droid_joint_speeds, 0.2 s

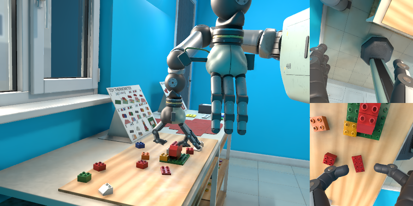R joints 101 31 -119 108 -65 1 -16, 490 -155 94, 1 0 -100, -100 0 -1, 45, tips 0 -32 129, 23 102 129, 0 30 130, -23 98 133. L joints 139 58 -126 133 -79 22 -111, 395 290 279, 0 0 -100, 0 -100 0, 126, tips 0 76 145, 23 -74 147, 0 -74 147, -23 -74 147. Torso joints 744. Base. Camera 501 863 373, 5 -99 -12, -100 -6 5

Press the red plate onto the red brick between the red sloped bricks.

[-0.20, -0.51, 0.03, -0.41, 0.07, 0.03, -0.24, 0.64, 0.000, 0.000, 0.000, 0.000, 0.000, 0.000, 0.000, 0.000, 0.000, 0.000, -0.006, 0.006, 0.00, -0.01, 0.01, 0.00, 0.00, 0.01, 0.01, 0.00, 0.000, 0.000, 0.000, 0.000, 0.000, 0.000, 0.000, 0.000, 0.000, 0.000, 0.000, 0.000, -0.002, 0.000, 0.000, 0.00]
